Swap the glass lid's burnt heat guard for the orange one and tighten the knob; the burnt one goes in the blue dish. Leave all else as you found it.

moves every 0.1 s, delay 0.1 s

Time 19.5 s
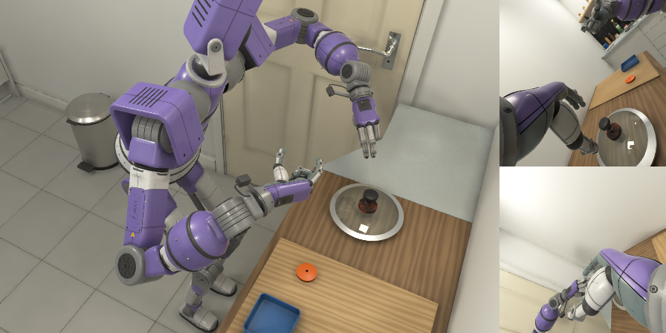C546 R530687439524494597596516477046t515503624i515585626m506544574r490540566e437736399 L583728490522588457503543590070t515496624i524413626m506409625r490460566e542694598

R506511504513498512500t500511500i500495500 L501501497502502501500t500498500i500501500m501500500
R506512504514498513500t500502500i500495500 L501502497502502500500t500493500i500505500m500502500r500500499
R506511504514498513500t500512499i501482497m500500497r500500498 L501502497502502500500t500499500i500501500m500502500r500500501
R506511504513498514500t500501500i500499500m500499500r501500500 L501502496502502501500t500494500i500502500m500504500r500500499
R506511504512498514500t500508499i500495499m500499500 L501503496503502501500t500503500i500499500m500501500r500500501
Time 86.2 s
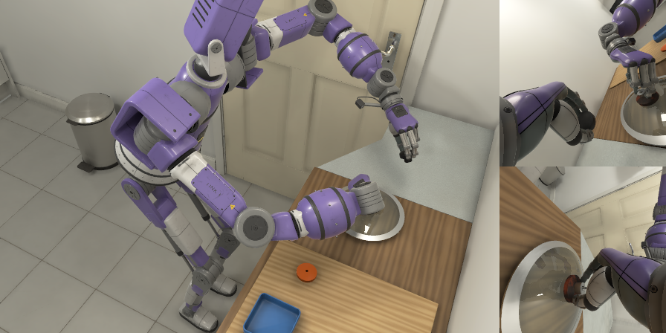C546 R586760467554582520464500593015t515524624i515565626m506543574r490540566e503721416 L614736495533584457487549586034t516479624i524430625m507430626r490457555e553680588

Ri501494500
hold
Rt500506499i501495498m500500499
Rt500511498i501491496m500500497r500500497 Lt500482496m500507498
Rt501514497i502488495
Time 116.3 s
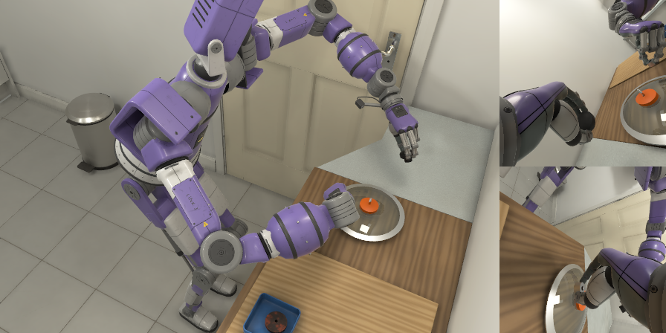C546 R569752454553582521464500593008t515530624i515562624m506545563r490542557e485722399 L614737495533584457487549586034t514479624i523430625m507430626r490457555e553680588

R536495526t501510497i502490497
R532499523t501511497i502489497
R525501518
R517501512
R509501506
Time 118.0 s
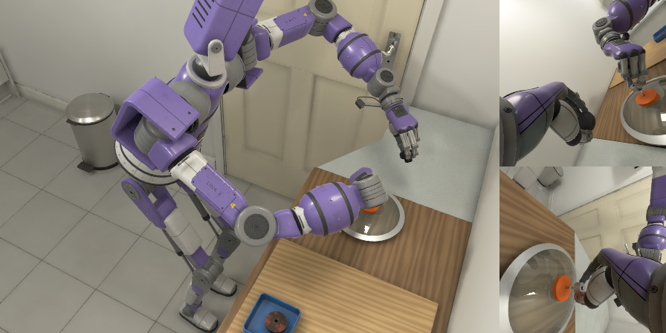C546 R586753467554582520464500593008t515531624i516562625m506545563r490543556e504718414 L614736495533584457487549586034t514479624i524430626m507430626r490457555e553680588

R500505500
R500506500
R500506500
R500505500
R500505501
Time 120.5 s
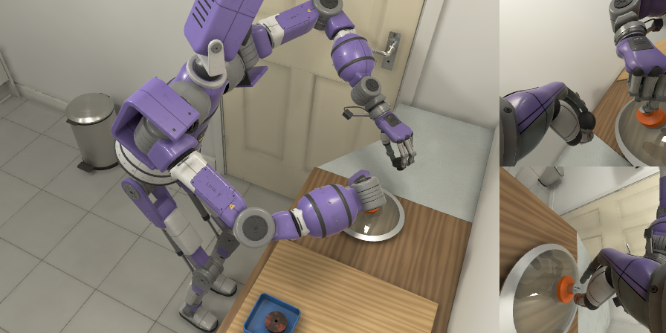C546 R585754467554582520464500593013t515527624i515566625m506545563r490543556e503719414 L607738487531591472452541577034t516479624i524430626m507430626r490457555e556673584

R461515485501500499500i500509500r500498508 L487504485502483508500e510502482
R467522487501500499500m500500506 L487504485502483507500e511506482
R480525493m500500506r500500504 L488505487503483508500
R492522498t500499501m500499505 L489505487503483508500
R498514500r500500502 L489506487503483508500
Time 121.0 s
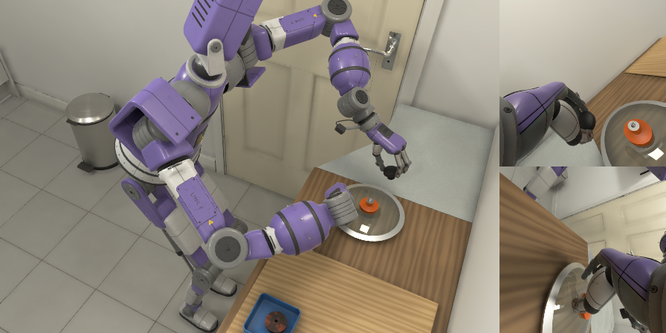C546 R570763461555581521465500594027t515518624i515576625m506544572r490540565e487726404 L600741480524596484424529559034t516479624i524430626m507430626r490457555e562673574

L489505487502484508500
L489505486502483508500
L489506487503483507500
L489506487503484507500e507496465
L489507487502483508500
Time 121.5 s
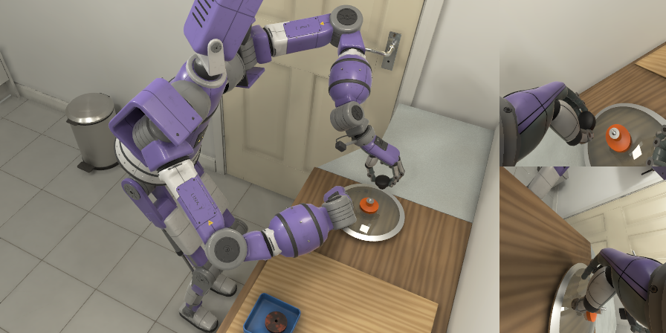C546 R569765461555581521464500593028t515517625i515576625m506543574r490540566e487727405 L594744474513599494407514534034t516479624i524430626m507430626r490457555e568672557

L489507487502483508500
L490507489502485507500
R500500500 L492505491502488505500t501482496i499509497m499508497
L494504493502488504500
L497502496501478503500e500501474
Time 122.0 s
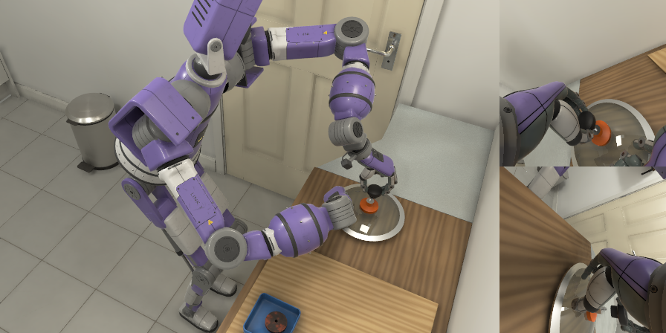C546 R569765461555581521464500593028t515517625i515576625m506543574r490540566e487727405 L588747468501600500400502507034t515479624i524430625m506430626r490457555e570672542

L499500499500466501500e499503469
L500499500500460500500e497504464
L500500500500457500500e495503463
L500500500501457499500
L500500499501458500500
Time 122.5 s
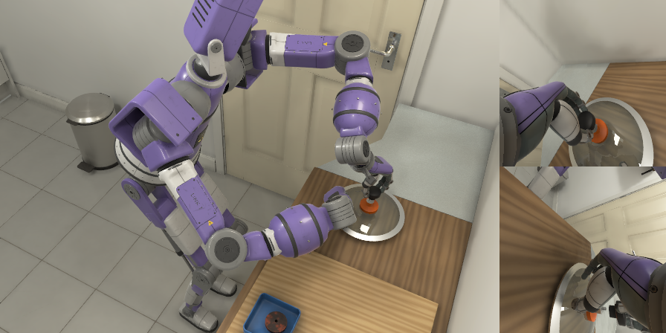C546 R569765461555581521464500593028t515517625i515576625m506543574r490540566e487727404 L588748467500600500417500444034t515479624i524430625m506430625r490457555e569674526

L500501500500458500500e493507472
L500500500500461500500e493503476
L500499500501475499500
L500500500
L501499500500499500500
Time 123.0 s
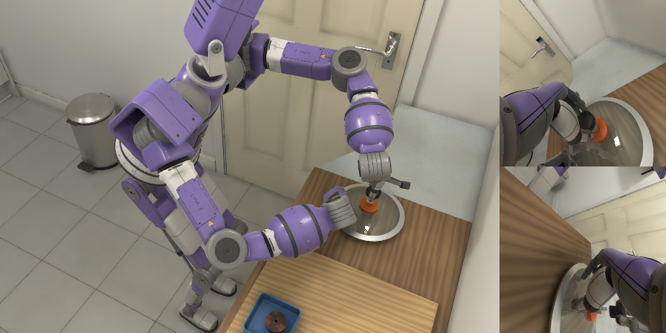C546 R569765461555581521465500593028t515517625i515576625m506543574r490540566e487727404 L588748467500600501465501406034t515479624i524430625m506430625r490457555e566678513

hold
hold
hold
R500502500
R500504500
R500506500
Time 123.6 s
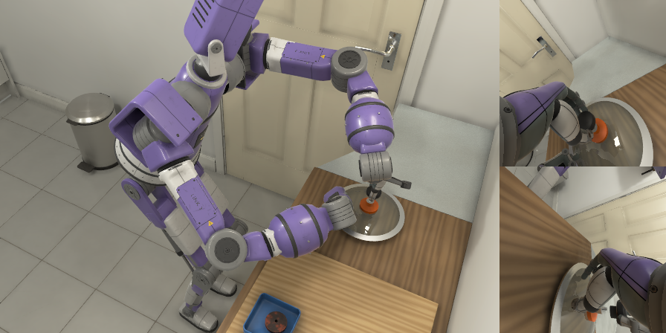C546 R569765461555581521464500593028t515517625i515576625m506543574r490540566e487727404 L588748467500600500465500406034t515479624i524430625m506430625r490457555e566678513

R500508500 Lt500482496i498509498
R500510500500500500500
R501510500
R501511500t502500500 L501501500
hold
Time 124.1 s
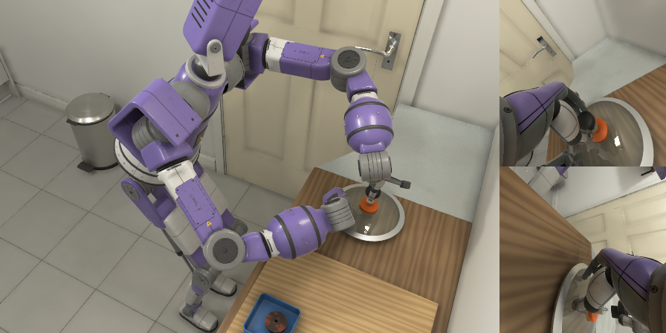C546 R569766461556580522465500594028t513517624i514576625m506543574r490540566e486728405 L587748467500600500465500406034t514478624i523430625m506430625r490457555e566678513

Ri502501501
R502511500t504501500
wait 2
Rt505501500i503501501 L502501500
R502512500 L502502500
Rt505501500 L502504501
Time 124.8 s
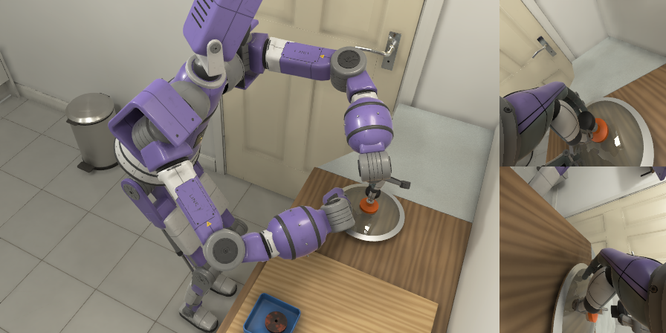C546 R569766461556580522464499593028t513517624i514576625m506543574r490540566e486728405 L587748467500600500465500406034t514478624i523430625m506430625r490457555e566678513

Rt505501500 L502506500
R501512501 L502507500
Rt506501500 L501507500
Ri503501502 L501506500
L501507500
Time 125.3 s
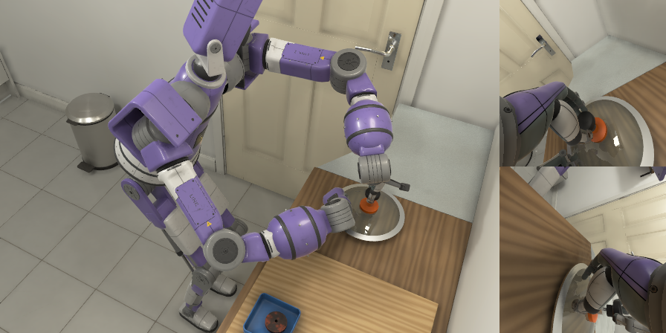C546 R569766461556580522464499593028t514517624i514576625m506543574r490540566e486728405 L588750468500600501465501406034t514478624i523430625m506430625r490457555e566680513

Rt506502501 L502505500
Ri504502501 L502501500
hold
Rt504502500
Ri503502500
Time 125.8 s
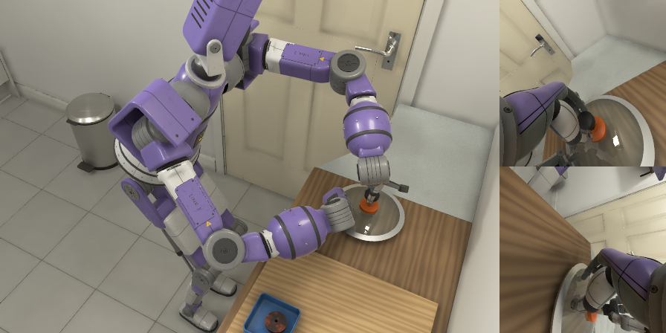C546 R569765461556580522464499593028t516517625i515576626m506543574r490540566e486728405 L587751468500600501465501406034t514479624i523430625m506430625r490457555e566680512

hold
Rt503502500i503502500
hold
L502501499499503500500
Rt502503500 L502501499499506500500
L502501499500514500500
Ri502502501 L502501499500524500500
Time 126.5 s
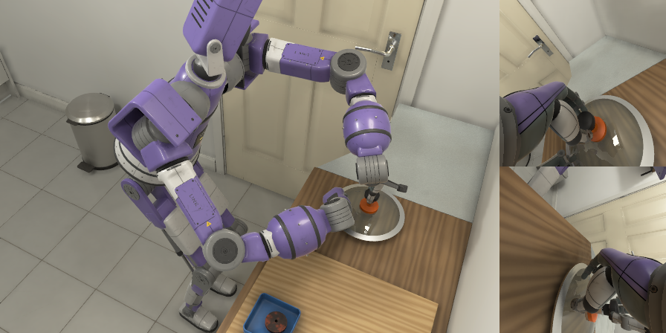C546 R569766461556580522465499594028t516517624i516577625m506543574r490540566e486728405 L587751468500600500461500408034t514478624i523430625m506430625r490457555e566680513

Ri502501501 L502501499500535501500
L502502499500546501500e506483526
L502502499499553500500
L502501499499553500500
Rt502503500 L502501499500553501500e504489541
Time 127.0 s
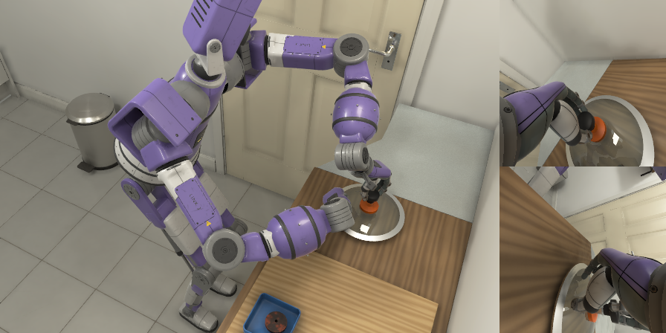C546 R569766461556580522465499593028t516517624i515577625m506543574r490540566e486728405 L588752468500600500411500455034t513479624i523430625m506430625r490457555e569674525

L502502499500554501500t504482496m501508498
L502502499500554501500e499492544
Ri502501500 L502502499499554501500e497498544
L501502499499551501500e497505537
Rt501503500e501506502 L500502499499547501500
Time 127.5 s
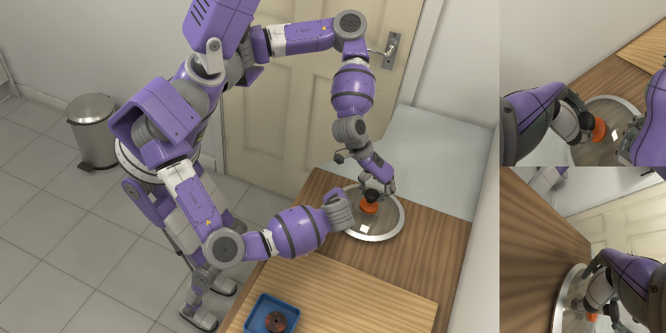C546 R569766460556580522464499593028t516517624i515577625m506543574r490540566e486727405 L588752467500600501414500551034t514479624i523431625m506431625r490457555e569669548

L500502499500542501500
R503511500i501500501 L501503499500533501500
Rt501506500i500494500m500500499r500500499 L501502499499526501500e500493497
R502512501t501510499i501490499m500500497r500500497 L502502499500523501500e501509504
R503512501t502512499i502488499 L502502499500523501500
